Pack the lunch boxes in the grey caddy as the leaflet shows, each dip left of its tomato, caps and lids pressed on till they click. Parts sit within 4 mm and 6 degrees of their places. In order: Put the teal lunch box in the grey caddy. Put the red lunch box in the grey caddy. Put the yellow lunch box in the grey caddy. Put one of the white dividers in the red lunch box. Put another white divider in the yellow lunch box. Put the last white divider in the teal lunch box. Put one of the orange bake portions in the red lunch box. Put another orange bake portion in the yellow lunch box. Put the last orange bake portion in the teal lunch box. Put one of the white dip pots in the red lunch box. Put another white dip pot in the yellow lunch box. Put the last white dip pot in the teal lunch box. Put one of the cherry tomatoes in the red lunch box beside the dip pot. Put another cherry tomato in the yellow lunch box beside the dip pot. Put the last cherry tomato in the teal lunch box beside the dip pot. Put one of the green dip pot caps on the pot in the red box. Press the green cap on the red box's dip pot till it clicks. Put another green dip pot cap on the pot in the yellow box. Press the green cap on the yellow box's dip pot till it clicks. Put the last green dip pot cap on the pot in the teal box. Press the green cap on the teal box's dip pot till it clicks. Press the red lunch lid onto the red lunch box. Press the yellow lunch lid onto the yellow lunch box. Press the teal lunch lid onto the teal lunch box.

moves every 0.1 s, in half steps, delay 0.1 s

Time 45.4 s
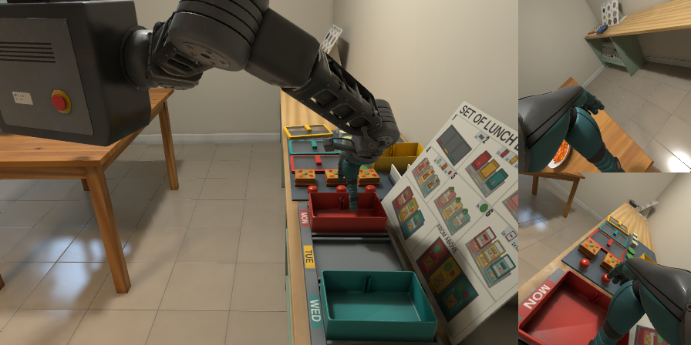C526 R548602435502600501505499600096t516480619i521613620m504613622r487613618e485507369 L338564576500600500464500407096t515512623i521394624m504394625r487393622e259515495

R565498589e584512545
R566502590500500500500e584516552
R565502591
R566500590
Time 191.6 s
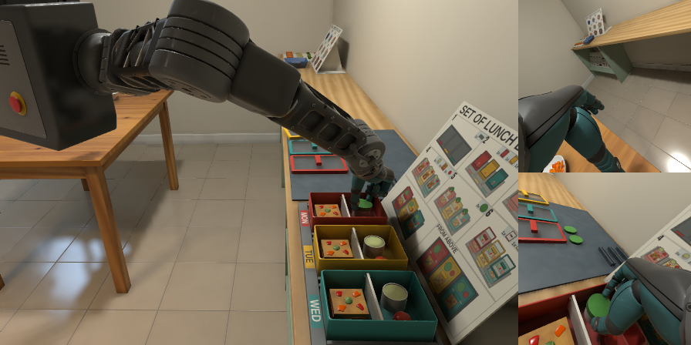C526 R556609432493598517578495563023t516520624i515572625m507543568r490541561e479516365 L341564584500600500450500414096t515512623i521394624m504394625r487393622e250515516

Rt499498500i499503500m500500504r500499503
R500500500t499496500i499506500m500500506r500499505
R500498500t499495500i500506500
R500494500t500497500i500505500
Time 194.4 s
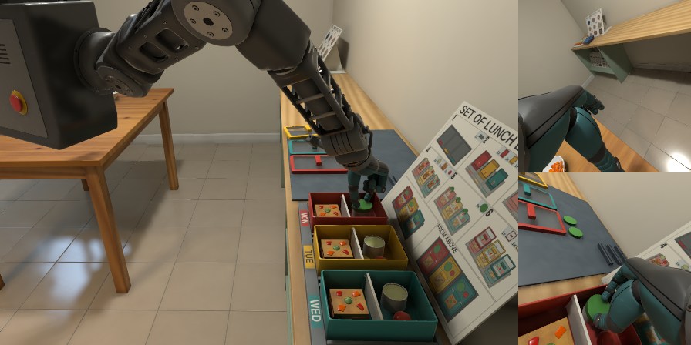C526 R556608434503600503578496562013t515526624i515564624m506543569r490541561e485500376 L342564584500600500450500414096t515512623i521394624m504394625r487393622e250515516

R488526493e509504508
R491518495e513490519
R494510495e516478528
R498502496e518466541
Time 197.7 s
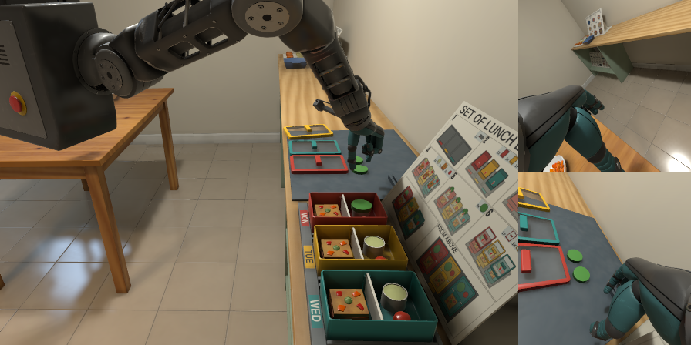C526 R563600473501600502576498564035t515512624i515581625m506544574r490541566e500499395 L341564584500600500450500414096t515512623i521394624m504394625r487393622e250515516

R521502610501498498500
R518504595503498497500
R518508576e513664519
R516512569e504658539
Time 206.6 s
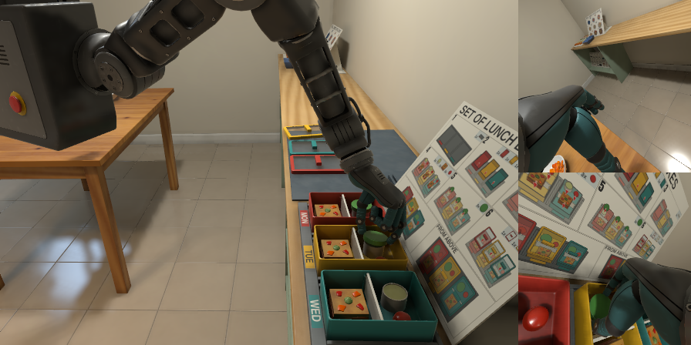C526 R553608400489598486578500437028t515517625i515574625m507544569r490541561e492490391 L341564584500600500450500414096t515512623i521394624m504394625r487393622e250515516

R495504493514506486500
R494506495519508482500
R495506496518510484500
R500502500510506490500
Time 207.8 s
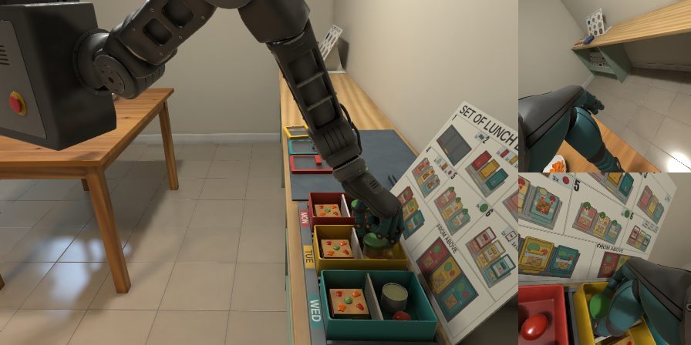C526 R553610399503600500573498432028t515516625i515575625m507544569r490541561e489489387 L341564584500600500450500414096t515512623i521394624m504394625r487393622e250515516

R500494500i500502500
R500490500
R500488500t500501500i500502500m500500502r500499502
R500488503t500501500m500500504r500499503
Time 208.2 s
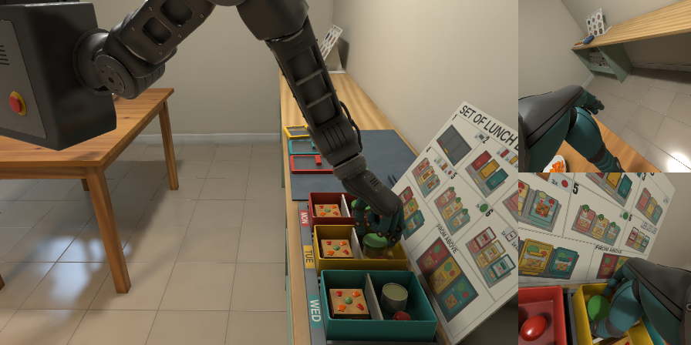C526 R553608399503600500573498432032t515514625i515577625m507544569r490541561e488488387 L341564584500600500450500414096t515512623i521394624m504394625r487393622e250515516

Rm500500504r500499504
R500498500m500500503
hold
Rm500500501
Rt500506500i500494500
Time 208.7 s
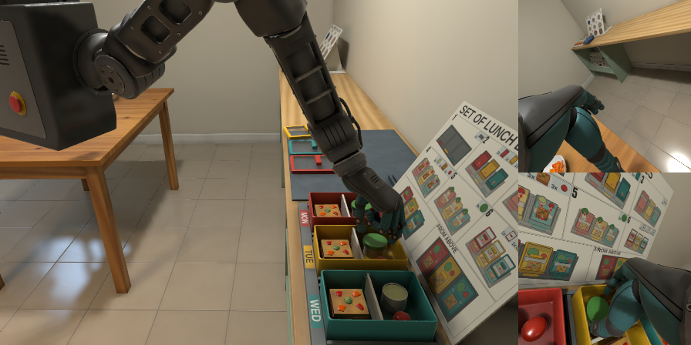C526 R553607399502600500573498432031t515515625i515578625m507544573r490540565e487487387 L341564584500600500450500414096t515512623i521394624m504394625r487393622e250515516

R500500500502500501500t500512500i500488500
Rt500503500i500498500
Rt501505499i501496499m500500498r500500498
R500500500500500503500t500501500i500499500m500500501r500500501
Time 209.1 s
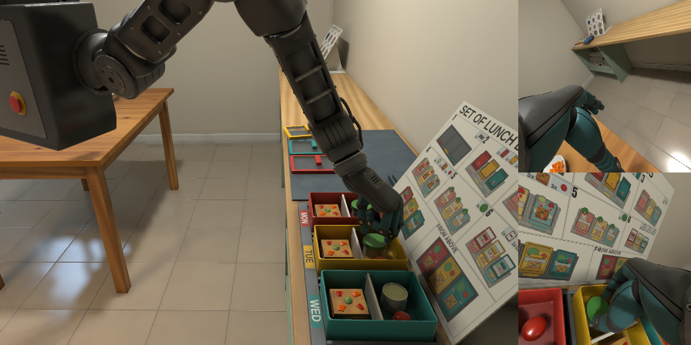C526 R553607399502600501573499432021t515522625i515572625m507544574r490540565e487487387 L341564584500600500450500414096t515512623i521394624m504394625r487393622e250515516

Rt500505499i500494499m500500499r500500499
R500500500m500500498r500501498
Rt500501500i499500500m500500501r500500501
R497502500t500503500i500499500m499500500r500500501
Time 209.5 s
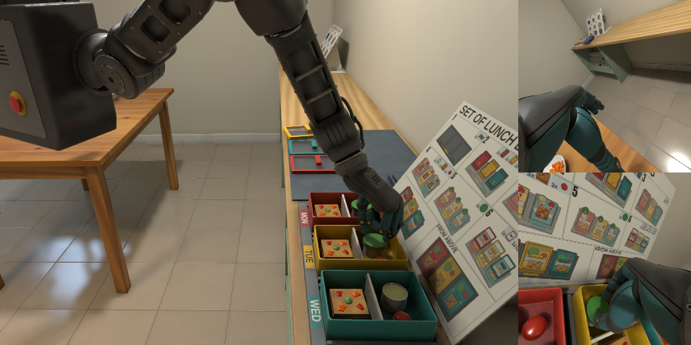C526 R553607399501600501573500432014t515526624i515567624m507544572r490541564e487487387 L341564584500600500450500414096t515512623i521394624m504394625r487393622e250515516

R496508502t500501501i500499501m500500502r500500502
R495516503t500502500i500498500
R493520502t499500500i500499500m500500501r500500501
R489524504t500501500
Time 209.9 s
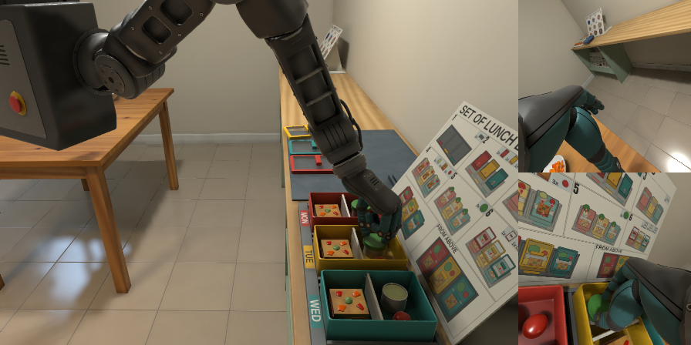C526 R553608399501600501573499432013t515527625i515566625m507544574r490541566e488488387 L341564584500600500450500414096t515512623i521394624m504394625r487393622e250515516

R486528504i500501501
R485532506t501505499i501498500m500500499r500500498
Rm500500497r500500497
Ri500498500r500500497
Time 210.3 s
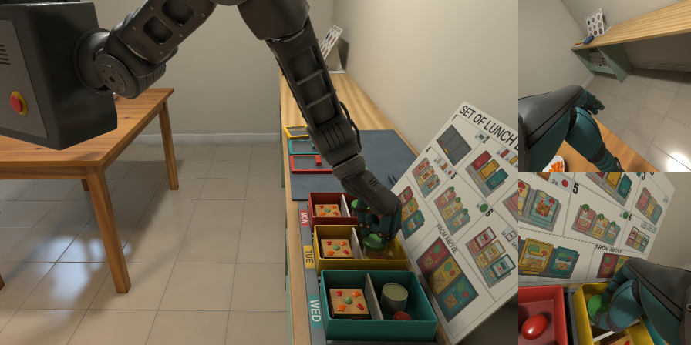C526 R553609399503600500573498432014t515526624i515565624m506544573r490541565e488488387 L342564584500600500450500414096t515512623i521394624m504394625r487393622e250515516

R489524504m500500497r500500497
R495516503
R497508503
R500500503m500500498r500501499e502494507
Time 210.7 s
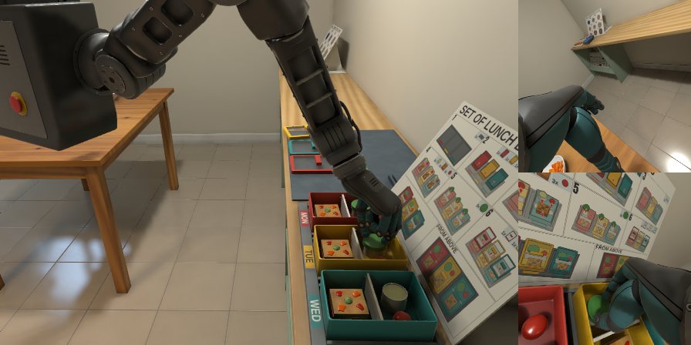C526 R553608399502600500573499432014t515526624i515565625m506544570r490541562e488488387 L341564584500600500450500414096t515512623i521394624m504394625r487393622e250515516

R502494501
R503490500
R503490497t500497501i500502501m500500502r500499505
R501496498m500500503
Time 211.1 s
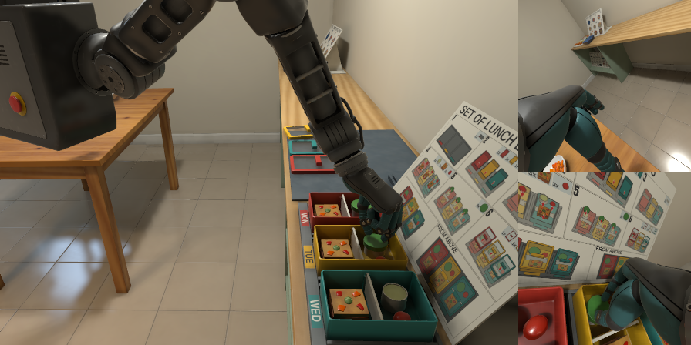C526 R553607400501600501573500432008t515531624i515564625m507544568r490541561e488487388 L341563584500600500450500414096t515512623i521394624m504394625r487393622e250515516

R500500500
Rm500500502
Rt500495500i500505500m500500502
R500494500t500485500i500515500m500500502
R500486500m500500502
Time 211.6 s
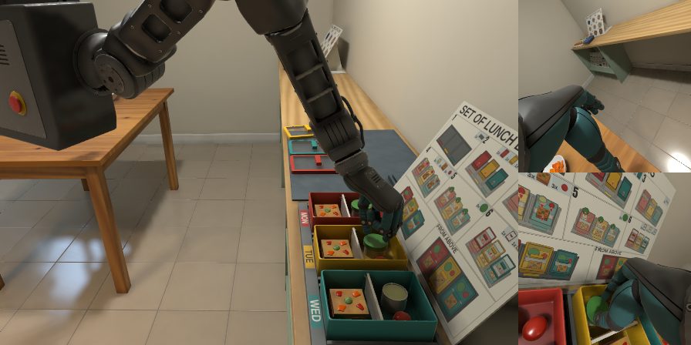C526 R553607399501600501573500432014t515526625i515567626m507543572r490540566e487486388 L341563584500600500450500414096t515512623i521394624m504394625r487393622e250515516

R500476503
R501470508500498500500
R506476533500488500500
R511486563500476500500
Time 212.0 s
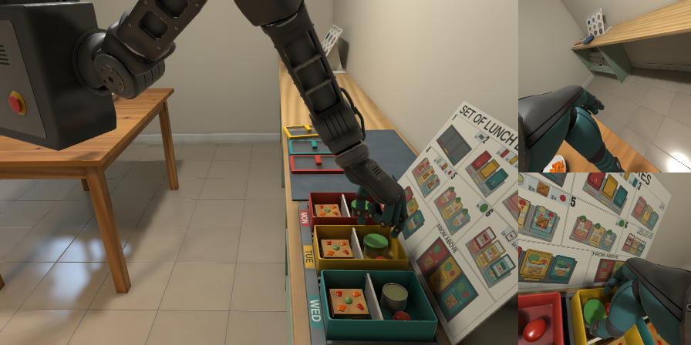C526 R553602400501600501573500432034t515513625i515581626m507543574r490540566e485483388 L341564584500600500450500414096t515512623i521394624m504394625r487393622e250515516

R514496578500468500500
R514500581501464498500
R513500580501462498500
R512500577500460500500
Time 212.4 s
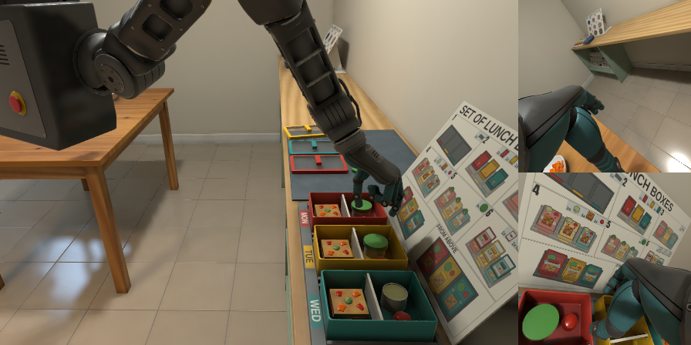C526 R556600415501600501586500450035t515512625i515581626m507543574r490540566e487485389 L341564584500600500450500414096t515512623i521394624m504394625r487393622e250515516

R512500574500460500500e515510510
R513500573501462498500e515510510
R512500571501462498500
R511500568501462498500
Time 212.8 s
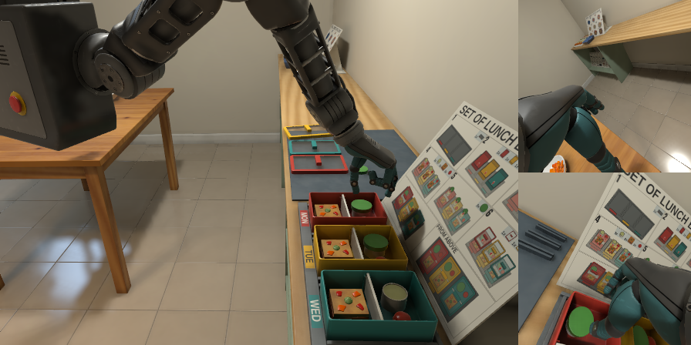C526 R559600431501600501597499477035t515512625i515581626m507543574r490540566e490487391 L341564584500600500450500414096t515512623i521394624m504394625r487393622e250515516

R511500566501462498500
R511500566500462500500
R511500566500460500500
R513500567501462498500
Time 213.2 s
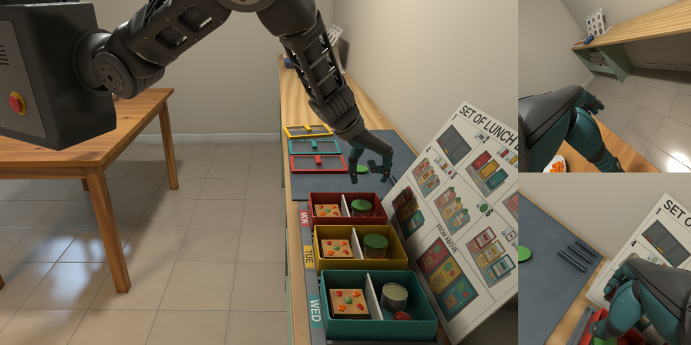C526 R561600446501600501600498506035t515512625i515581626m507543574r490540566e494491392 L341564584500600500450500414096t515512623i521394624m504394625r487393622e250515516

R513500567501462498500
R511500568501462498500e523510529
R511500568501462498500e522506533
R511502568500462500500e523506539
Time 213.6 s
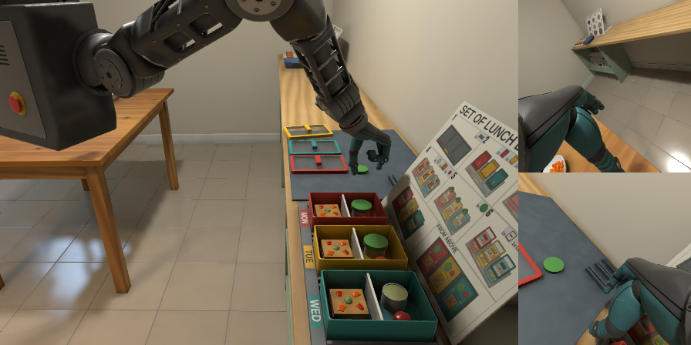C526 R564600461502600502594497534035t515512625i515581626m507543574r490540566e498493397 L341564584500600500450500414096t515512623i521394624m504394625r487393622e250515516

R513502567500462500500e524500550
R513502567500462500500e521488569
R512504558501468498500e517482581
R511506550501474498500
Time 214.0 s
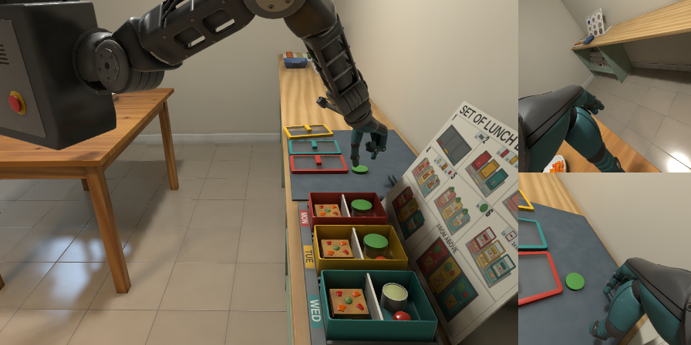C526 R567600476502600502580497559035t515512625i515581626m507543574r490540566e503493408 L341564584500600500450500414096t515512623i521394624m504394625r487393622e250515517

R512508546501476498500e501466635
R511518556500472500500e503492629
R511530563500468500500e512526593
R505536545500474500500e517538545
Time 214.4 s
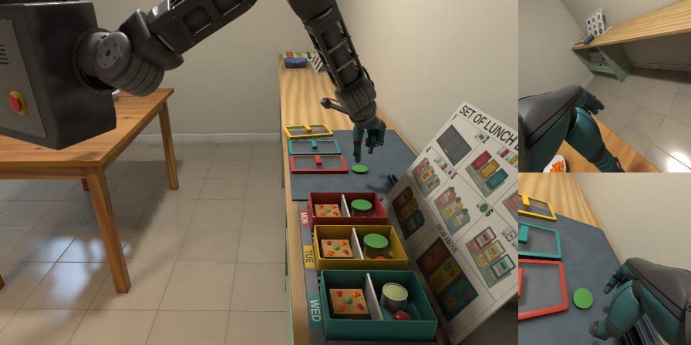C526 R569602488502600503566496575035t515512625i515581626m507543574r490540566e505488434 L341564584500600500450500414096t515512623i521394624m504394625r487393622e250515516

R504532527501482498500e517536517
R503520513502490501500e510522503
R502508504e506510499
Re501502496
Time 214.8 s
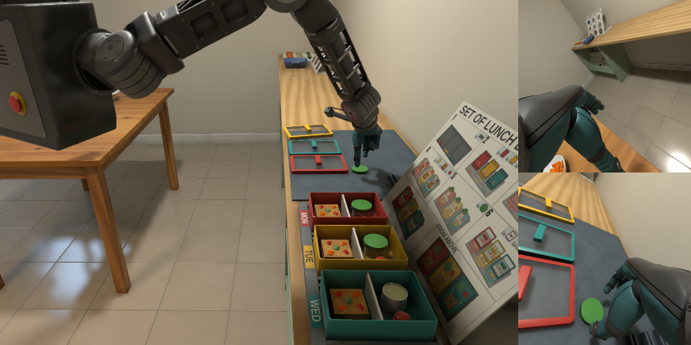C526 R570609495501600504555496584035t515512625i515581626m507543574r490540566e508495441 L341564584500600500450500414096t515512623i521394624m504394625r487393622e250515516

hold
hold
R499508502498500499500
R496518502
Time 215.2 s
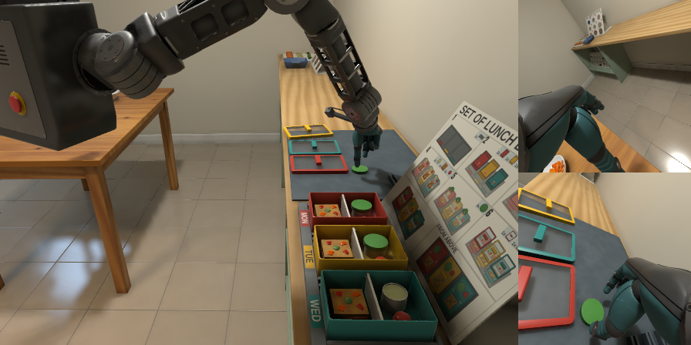C526 R570609495501600504554496584035t515512625i515581626m507543574r490540566e508495441 L341564584500600500450500414096t515512623i521394624m504394625r487393622e250515516

R496526499
R498528499
R500524500
R500518500
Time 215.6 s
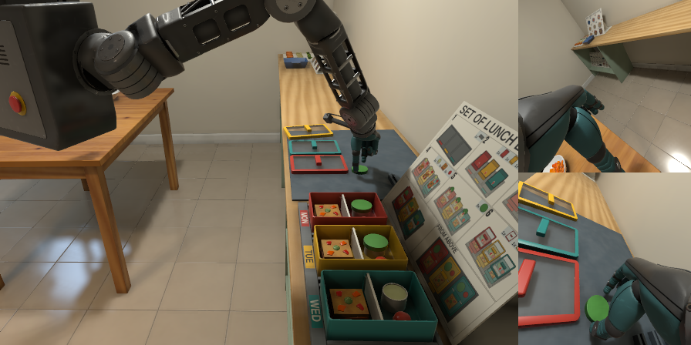C526 R569614495501600503554497584035t515512625i515581626m507543574r490540566e510499439 L341564584500600500450500414096t515512623i521394624m504394625r487393622e250515516

R500512500
hold
R500502500
hold
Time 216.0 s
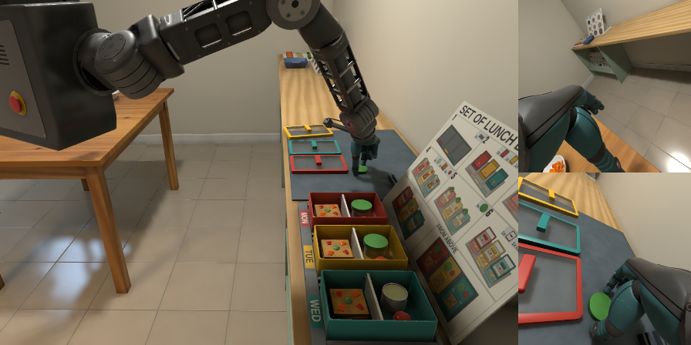C526 R570616495501600503554497584035t515512625i515581626m507543574r490540566e511501438 L341564584500600500450500414096t515512623i521394624m504394625r487393622e250515516

Rt500505500i500497500
Rt500506500i500495500
hold
Rt500505500i500494500
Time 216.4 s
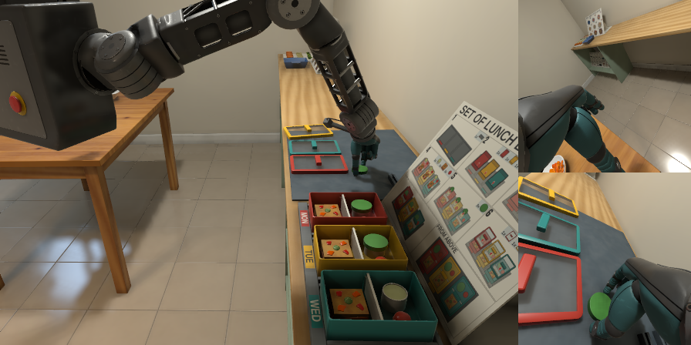C526 R569616495501600503554497584033t515513625i515578626m507543574r490540566e511501439 L341564584500600500450500414096t515512623i521394624m504394625r487393622e250515516

Rt500505500i500494500
Ri500494500
R500502500501500498500t500503499i500497499
Rt500505499i500496499m500500498r500500498
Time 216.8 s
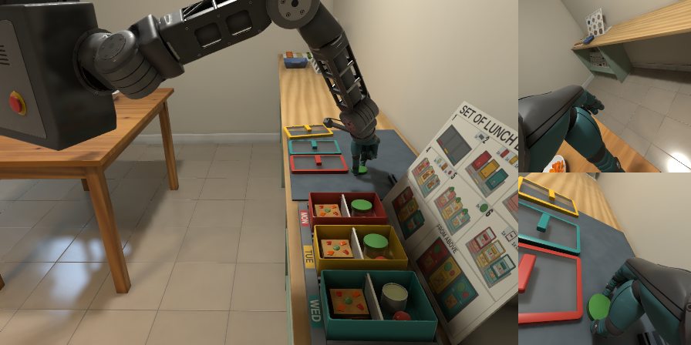C526 R569616495501600503554497584029t515515625i515574626m507543574r490540566e511501439 L341564584500600500450500414096t515512623i521394624m504394625r487393622e250515516

Rt500507499i500495499m500500497r500500497
Rm500500497r500500497
Rm500500497r500500497
R500500500
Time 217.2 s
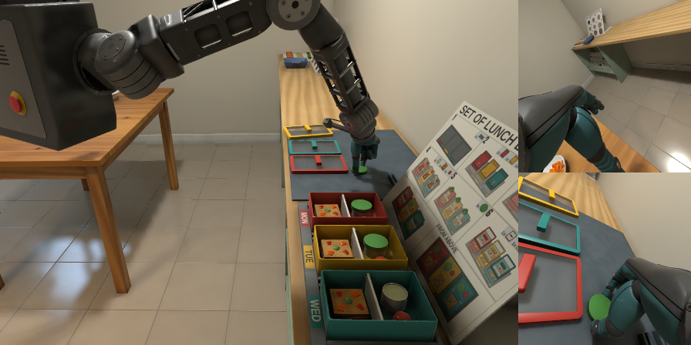C526 R570616495502600503554496584028t515515624i515573625m507544571r490540564e511502438 L341564584500600500450500414096t515512623i521394624m504394625r487393622e250515516

hold
R500494500
R500486500
R500480500
R500478500
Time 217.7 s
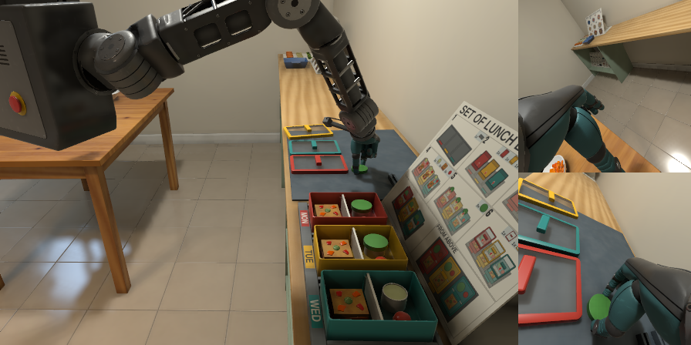C526 R569615495502600503554496584028t515516624i515573625m507544569r490540561e510500437 L341564584500600500450500414096t515512623i521394624m504394625r487393622e250515516

R500484500
hold
hold
hold
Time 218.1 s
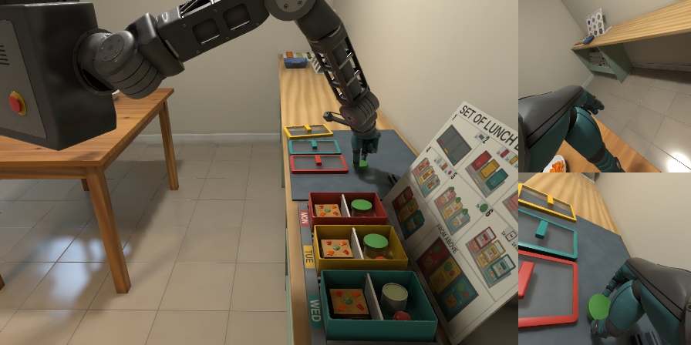C526 R569612495502600503554496584028t515516624i515573625m507544569r490540561e509498438 L341564584500600500450500414096t515512623i521394624m504394625r487393622e250515516

R501484496
R499468489500502500500
R497458469500512500500
R493460445500520500500
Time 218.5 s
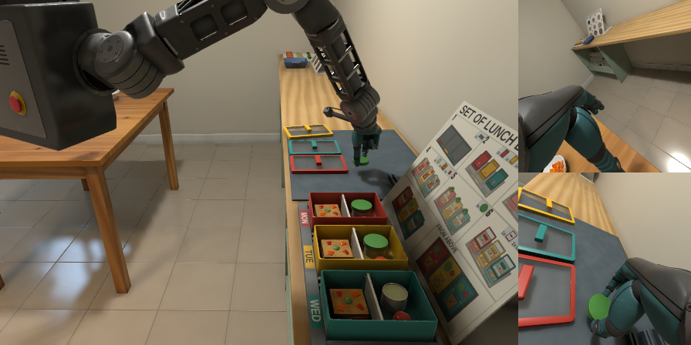C526 R569607494502600503556496583028t515516624i515573626m507544569r490540561e508495438 L341564584500600500450500414096t515512623i521394624m504394625r487393622e250515516

R491466426500526500500
R488476416499530502500
R486486416499530502500
R486494422499530502500e481520381
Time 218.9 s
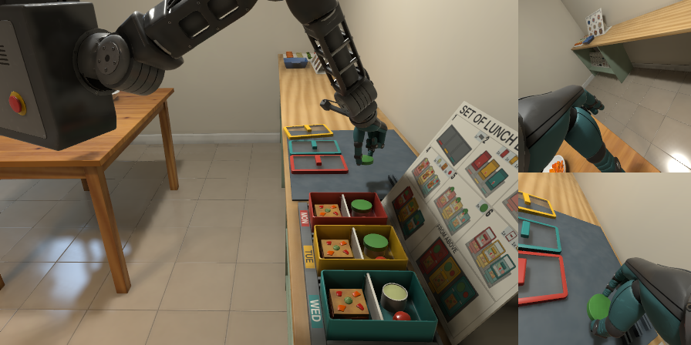C526 R567601477503600503571496570028t515516624i515573625m507544569r490540561e504488421 L341564584500600500450500414096t515512623i521394624m504394625r487393622e250515516

R486498422500530500500e477520401
R490498417500532500500e470512416
R488498413500534500500e467508427
R488500410500536500500e464500440
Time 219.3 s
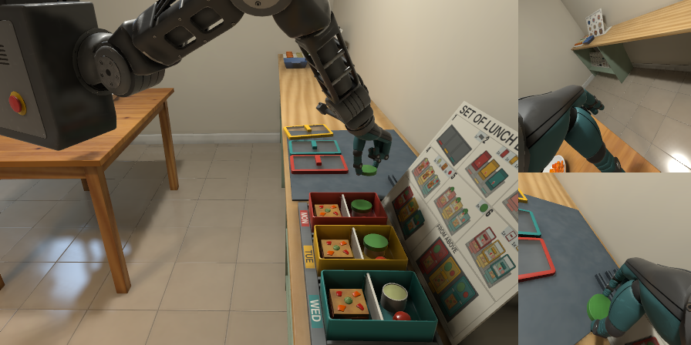C526 R565600459503600502586497551028t515516624i515573626m507544569r490540561e498492398 L341564584500600500450500414096t515512623i521394624m504394625r487393622e250515516

R489498412500538500500
R489500412500538500500
R489500412500538500500
R489500412499536502500
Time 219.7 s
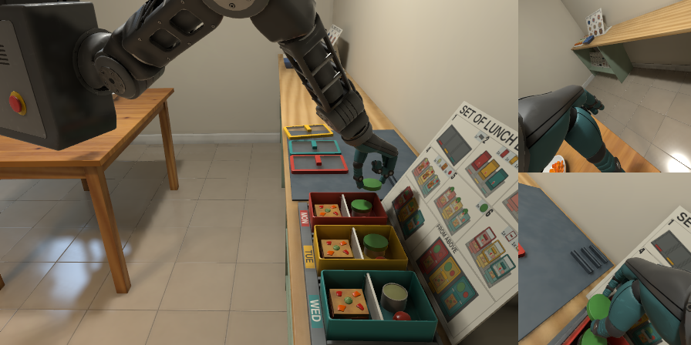C526 R562600439503600502597496525028t515516624i515573626m507544569r490540561e490492387 L341564584500600500450500414096t515512623i521394624m504394625r487393622e250515516

R490498414497536500500
R490498414497536500500
R488500413500538500500
R489500412500538500500
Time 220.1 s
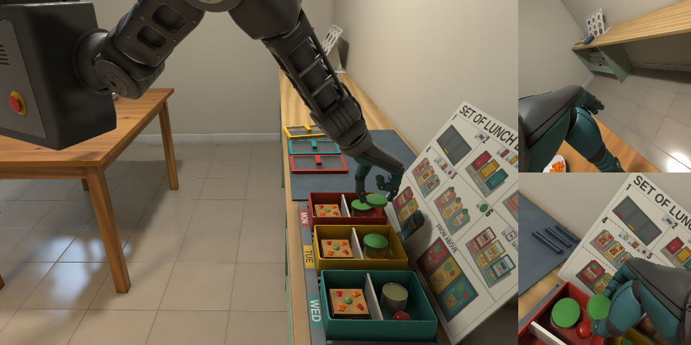C526 R559600420503600501600497498028t515516624i515573626m507544569r490540561e484489381 L341564584500600500450500414096t515512623i521394624m504394625r487393622e250515516

R489500412500536500500
R489500409499536502500
R489500406499538502500
R490500404500538500500t499506499i501494499m500500499r500501499e486486499
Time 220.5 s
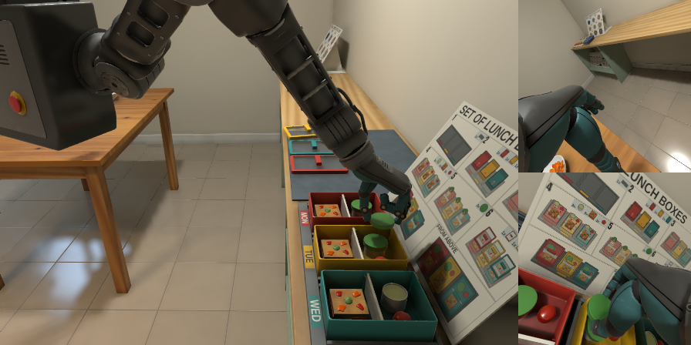C526 R557600401503600500595498470028t515516624i515573626m507544569r490540561e478487378 L341564584500600500450500414096t515512623i521394624m504394625r487393622e250515516

R488500403500536500500
R487500399497536500500
R487502402497534500500
R488506413500528500500
